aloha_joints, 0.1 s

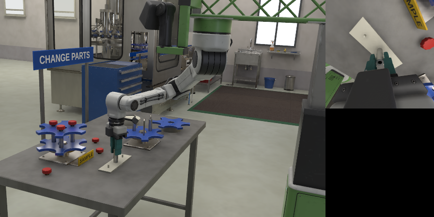R joints 59 65 -114 128 56 -88 15, 706 27 61, 0 0 -100, 86 -51 0, 23. Torso joints 538. Base. Camera 60 1253 604, 33 -91 -24, -94 -35 5
[1.035, 1.131, -1.996, 2.232, 0.974, -1.535, 0.265, 0.25, 0.538, 0.000, 0.000, 0.000]

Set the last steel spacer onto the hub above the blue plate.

[1.035, 1.131, -1.996, 2.232, 0.974, -1.535, 0.265, 0.00, 0.538, 0.000, 0.000, 0.000]
